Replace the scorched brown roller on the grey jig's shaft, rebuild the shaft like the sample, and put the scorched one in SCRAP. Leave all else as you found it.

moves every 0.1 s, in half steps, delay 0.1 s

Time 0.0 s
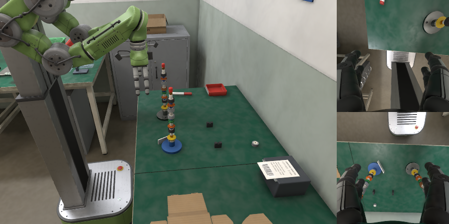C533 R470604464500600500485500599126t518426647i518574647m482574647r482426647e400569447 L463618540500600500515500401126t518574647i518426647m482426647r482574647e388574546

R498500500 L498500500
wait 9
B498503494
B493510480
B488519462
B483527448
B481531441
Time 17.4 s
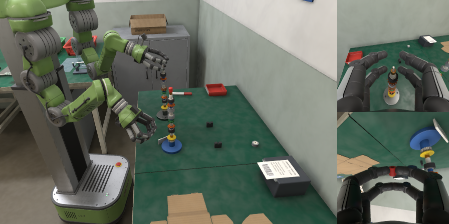C533 R481638417568567471539500592007t518488630i518512630m482505629r482495630e378637461 L493596499591538483482500402023t519520647i518481646m482481646r482519646e396624551

hold
hold
R498500501
Ri500475481
L496500500t500494500i500504500m500505500r500495500
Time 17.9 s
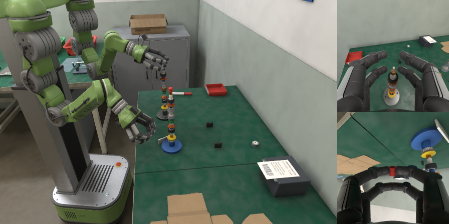C533 R480638417568567471540500592007t518488630i518512630m482505629r482495630e378637461 L493596499591538483482500402023t519520647i518481646m482481646r482519646e397624551

L493502499
L493504499t500494500i500504500m500505500r500495500
Li500504500m500504500r500496500
Lt500496499i500504499m500504499r500495499
Lt500499500i500501500m500502500r500498500
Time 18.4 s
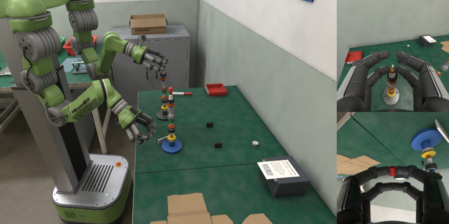C533 R480638417568567471540500592007t518488630i518512630m482505629r482495630e377637461 L492597499591538483482500402010t519513647i518486646m482486647r482513647e396624552

L498490501i500501501r500499500
L496474502m500502500
L496458502i500501500
L498446501
L496456511m500502500
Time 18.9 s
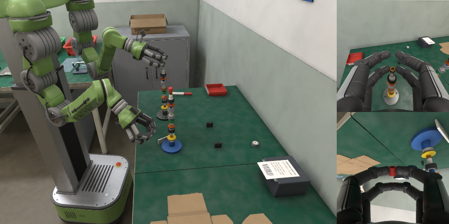C533 R480638417568567471540500592007t518488630i518512630m482505629r482495630e377637461 L492592499591538483482500402008t519512647i518488647m482487647r482513647e398622550

L493484525r500498499
L490520542500496500500m500503499
L486548558500494500500
L487566565500492500500r500497499
L492576562500490500500
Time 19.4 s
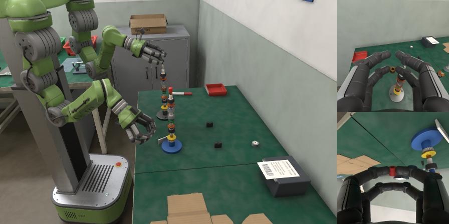C533 R480638417568567471540500592007t518488630i518512630m482505629r482495630e377637461 L490592507591538485484500401008t519512647i518488646m482487647r482513647e395623554

L499584553500488500500
L505588541500488500500m500503499
L509592535502488499500
L513594529502488499500r500496499
L515594524500488500500
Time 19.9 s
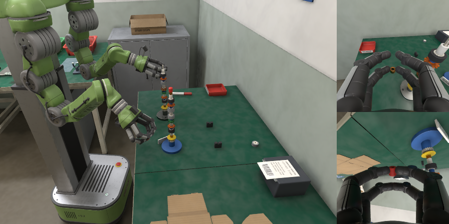C533 R480638417568567471540500592007t518488630i518512630m482505629r482495630e377637461 L491617521592538495494500400008t519512647i518488646m482488647r482513647e381630566

L515594520500488500500
L516594517500488500500
L519596514500490500500
L520596511500494500500m500503498
L517596510500496500500r500496498
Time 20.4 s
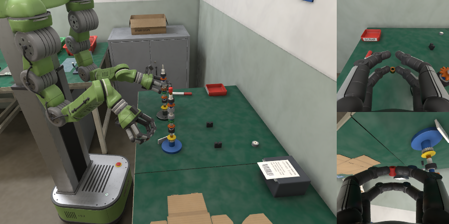C533 R480638417568567471540500592007t518488630i518512630m482505629r482495630e377637461 L497643526592538504505500400008t519512647i518488646m482488647r482513647e377634568

L510586509
L502568506m500504499
L499544503r500496499
L498526501
L498512501t500505500i500495500m500499499r500501499
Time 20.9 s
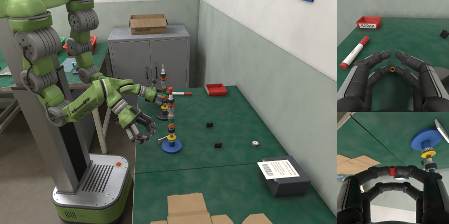C533 R480638417568567471540500592007t518488630i518512630m482505629r482495630e377637461 L499662528592538505506500400008t519512647i518488646m482487646r482512647e377637567

L497506499m500498499r500502499
L497504499m500497499r500503499
Lm500497500
L498502501500498500500r500503500
Lm500497501r500504501
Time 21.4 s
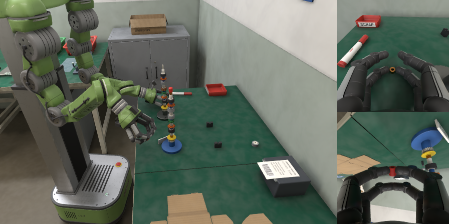C533 R480638417568567471540500592007t518488630i518512630m482505629r482495630e377637461 L499663527593537505506500400017t519517647i518483646m482485645r482514645e377637567

L498502501500500500500
Lm500496501r500503501
Lr500503501
L499494503t500503500i500497501m500493502r500506502
L496478502i500497501r500507502
L491452495i500498500m500497501r500504501
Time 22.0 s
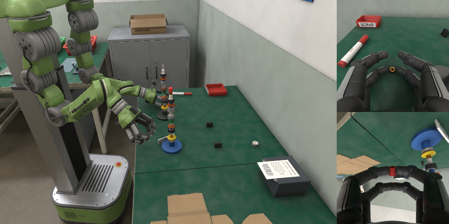C533 R480638417568567471540500592007t518488630i518512630m482505629r482495630e377637461 L499663527593537506506500400018t519517647i518483646m482483646r482516646e377637567

L482428484500502500500m500501500r500500499
L474412476500506500500
L470410467500508500500r500498500
L469412463500510500500
L466414462500512500500
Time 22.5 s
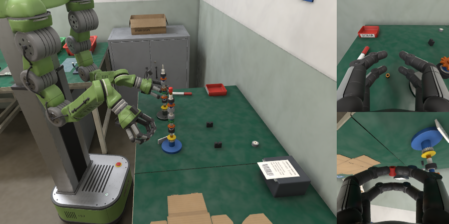C533 R480638417568567471540500592007t518488630i518512630m482505629r482495630e377637461 L494644522593538502502500400023t519520647i518481647m482480647r482520646e377634569

L466414462500514500500
L469414463500516500500
L469414463500514500500
L466414462500514500500
L470414461500512500500
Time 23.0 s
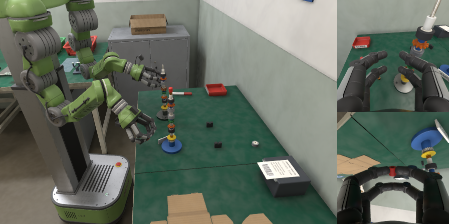C533 R480638417568567471540500592007t518488630i518512630m482505629r482495630e377637461 L485621512592538491490500401023t519520647i518481647m482480647r482519647e380631569

L478414459500510500500
L496426460500508500500
L517446469
L536470478
L548490486
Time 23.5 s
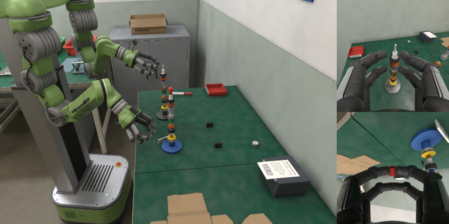C533 R480638417568567471540500592007t518488630i518512630m482505629r482495630e377637461 L482601502591538484482501402023t519520647i518481647m482480647r482519647e389626559

L546500491
L531502495
L513500501
L503500501
hold
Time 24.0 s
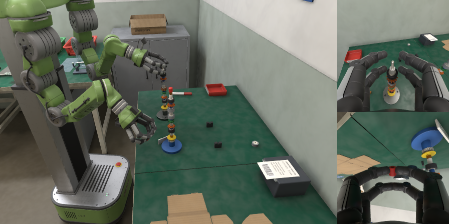C533 R480638417568567471540500592007t518488630i518512630m482505629r482495630e377637461 L492600499591538484482501402023t519520647i518481647m482480647r482519647e395626553

hold
hold
L497500503t500494500i500505500m500506500r500494500
L495502504
Lt500494500i500505500m500506500r500494500
Lt500498499i500503499m500504499r500496499
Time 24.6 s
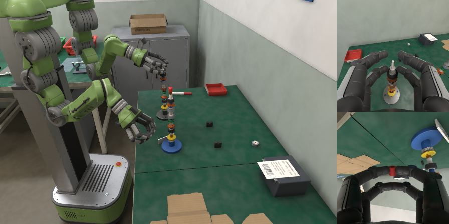C533 R480638417568567471540500592007t518488630i518512630m482505629r482495630e377637461 L492601499591538483482500402015t519515647i518484647m482484647r482516647e395626553

L498500501t500495498i500507498m500508497r500492497
L498498501t500499500i500502500m500502500r500499500
L498482501m500501500
L498462501
L497440499m500502499
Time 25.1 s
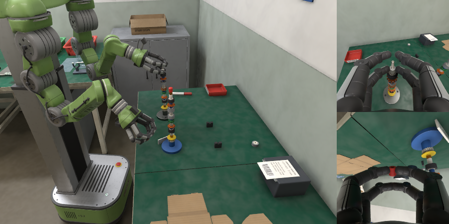C533 R480638417568567471540500592007t518488630i518512630m482505629r482495630e377637461 L492599499591538483482501402007t519511646i518489646m482487647r482513647e395626553

L496430502r500498499
L493446509
L488474518
L480510539499498498500m500502499r500498499
L474544555500496500500r500497499
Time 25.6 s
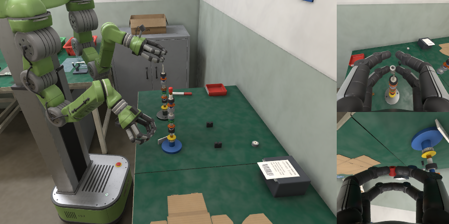C533 R480638417568567471540500592007t518488630i518512630m482505629r482495630e377637461 L491586500591538483482501402008t519512647i518488646m482487647r482513647e399621548

L472566562500494500500
L476576560500490500500m500503500
L483586551500490500500
L490592543500490500500r500497499
L498596536500488500500m500503499
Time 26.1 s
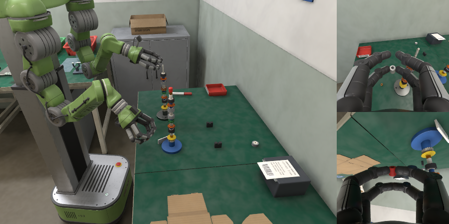C533 R480638417568567471540500592007t518488630i518512630m482505629r482495630e377637461 L485601514592538488487500401008t519512647i518488646m482487647r482513647e384628564

L502598530500488500500
L506600524500490500500
L509600520500490500500r500496499
L513600514500490500500
L514602512500492500500
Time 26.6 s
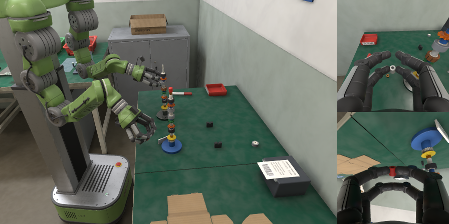C533 R480638417568567471540500592007t518488630i518512630m482505629r482495630e377637461 L487631523593538498497500400008t519512647i518488646m482488647r482513647e374632573

L514602512500494500500m500503498
L510598509500496500500m500504498
Rt500516490i500475480 L506582504
L502562504
L499536503
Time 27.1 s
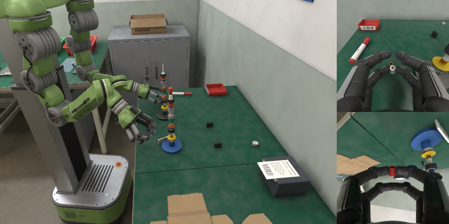C533 R480638417568567471540500592007t518488630i518512630m482505629r482495630e377637461 L490657526593537502503500400008t519512647i518488646m482488647r482513647e372635573

L498518501t500503500i500497500m500501499r500499499
L498508501t500505500i500495500m500498499r500502499
L498506501i500495500m500497499
Lm500497499r500502499
Lm500497500r500503499
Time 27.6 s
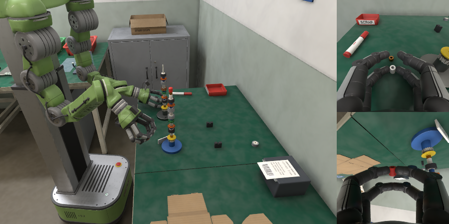C533 R480638417568567471540500592007t518488630i518512630m482505629r482495630e377637461 L490663526593537502503500400016t519516647i518485646m482486646r482514646e372636573

Lm500497501r500503500
Lm500497501r500504501
L498500501t500503500i500497500m500494501r500506501
L496484500m500493501r500506501
L495464498t500503500i500497500m500493501r500506501
L489434490t500507500i500493500m500492501r500508501
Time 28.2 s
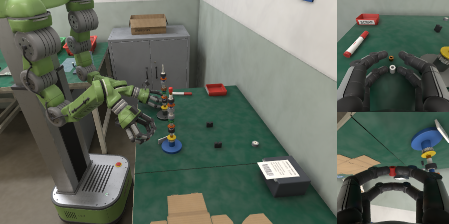C533 R480638417568567471540500592007t518488630i518512630m482505629r482495630e377637461 L490662526593538502502500400022t519519647i518481646m482481646r482519646e372635573

L483414477500504500500t500507500i500493500
L479404468500508500500i500494500
L479404461500510500500
L478406459500512500500
L478408459500514500500
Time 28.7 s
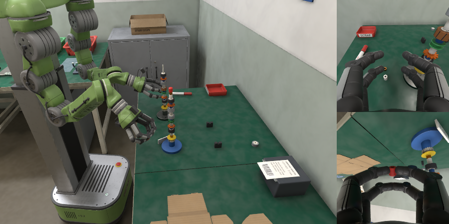C533 R480638417568567471540500592007t518488630i518512630m482505629r482495630e377637461 L486640519593538498498500400037t519526647i518473647m482473647r482527647e374633574

L478408459500514500500
L480408459499514498500e527496477
L484408457499514498500e537496464
L490412456500510500500
L509426459500506500500
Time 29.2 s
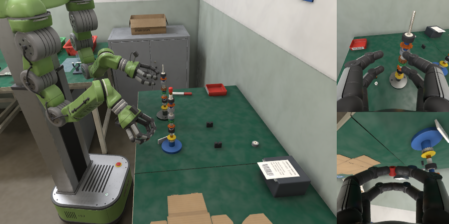C533 R480638417568567471540500592007t518488630i518512630m482505629r482495630e377637461 L480615508592537486485500401038t519527647i518473647m482473647r482527647e382631569

L529446466
L547472478
L554494488
L541502495
L525500498
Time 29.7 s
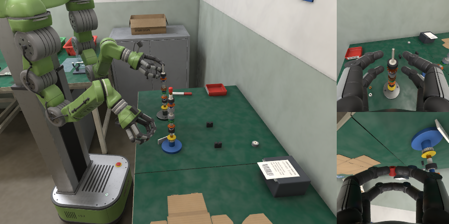C533 R480638417568567471540500592007t518488630i518512630m482505629r482495630e377637462 L489604499591537484482500402038t519527647i518473647m482473647r482527647e393629555

hold
hold
hold
L498500501
hold
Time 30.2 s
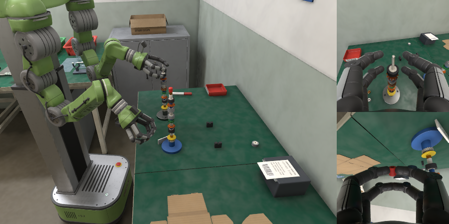C533 R480638417568567471540500592007t518488630i518512630m482505629r482495630e377637462 L492604499591537483482500402038t519527647i518473647m482473647r482527647e394629554

hold
L499500503
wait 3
L496502500t500495500i500505500m500505500r500495500
hold
Lt500495500i500505500m500506500r500495500
Lt500496500i500505500m500505500r500495500
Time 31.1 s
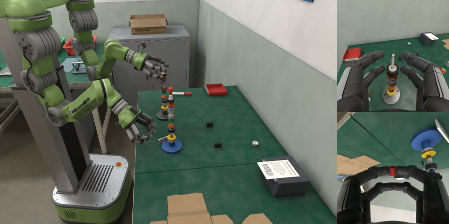C533 R480638417568567471540500592007t518488630i518512630m482505629r482495630e377637462 L492605499591537484482500402031t519523647i518476647m482476647r482524647e394629554

Lt500496499i500505499m500506499r500494499
L498496501t500499500i500502500m500502500r500498500
L498482501
L498462501r500498500
L498436501m500502499
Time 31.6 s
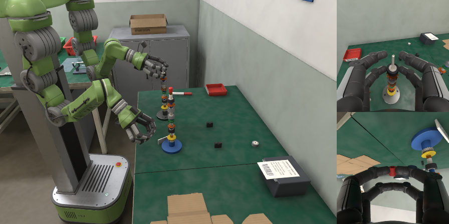C533 R480638417568567471540500592007t518488630i518512630m482505629r482495630e377637462 L492603499591537484482500402022t519519646i518481646m482480647r482521647e395629553

L496422502r500497499
L494430502m500503499
L492452506
L479488522r500497499
L466522537
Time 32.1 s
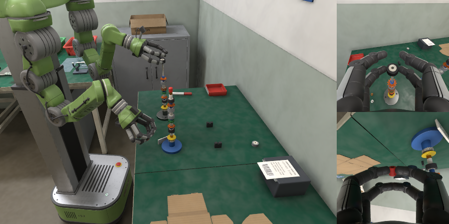C533 R480638417568567471540500592007t518488630i518512630m482505629r482495630e377637462 L492588499591537483482500402023t519519647i518481646m482480647r482520647e401622547

L456552545500498500500m500504499
L453574548500496500500
L460588543500494500500r500496499
L470594537m500504499
L481600528500494500500
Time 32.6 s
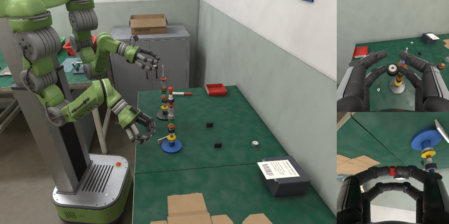C533 R480638417568567471540500592007t518488630i518512630m482505629r482495630e377637462 L481602510592537485484500401023t519519647i518481646m482480647r482520647e386629563

L488602523500494500500m500505499
L495604518500494500500
L499606513
L503606507500496500500r500495499
L507606506500496500500
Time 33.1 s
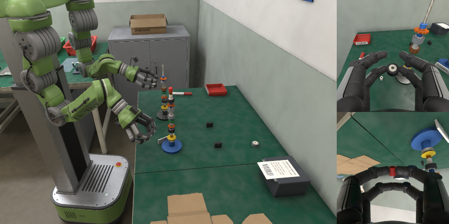C533 R480638417568567471540500592007t518488630i518512630m482505629r482495630e377637462 L479630516592537489489500401023t519519647i518481646m482480647r482520647e373632578

L508604503m500505499
L506602504501498502500
L503586501
L501566502500500500500
L498540501m500506498r500494498
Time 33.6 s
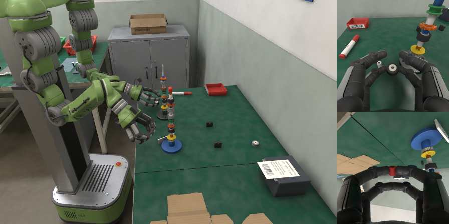C533 R480638417568567471540500592007t518488630i518512630m482505629r482495630e377637462 L481655517592538492491500400023t519519647i518481646m482480647r482520647e371634579

L498518501t500503500i500497500m500503498r500497498
L498508501t500505500i500495500m500499498r500501498
Lm500498498
L498502501m500498499r500502499
Lm500498500r500502500
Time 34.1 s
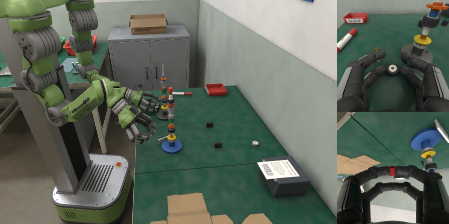C533 R480638417568567471540500592007t518488630i518512630m482505629r482495630e377637462 L481663517592537492491500400031t519524647i518477646m482479645r482521645e371635579

Lm500497501r500503501
hold
L498498501t500503500i500497500m500494501r500506501
L496482502m500493501r500507501
L495458498t500497500i500503500m500500501r500500501
L493428490t500495500i500505500m500503501r500496501
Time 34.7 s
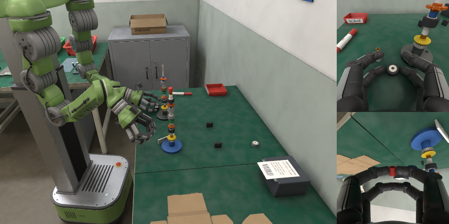C533 R480638417568567471540500592007t518488630i518512630m482505629r482495630e377637462 L481663517592538492491500400036t519526647i518474647m482475646r482525646e371635579

L492404482500502500500t500495500m500504500
L492396475500504500500t500496500i500504500m500505500r500495500
L492396471500506500500t500497499i500504499m500504499r500496499
L493396468500508500500t500495499i500507498m500508498r500493498
L495394467500508500500t499500500i500501500m500501500r500499500
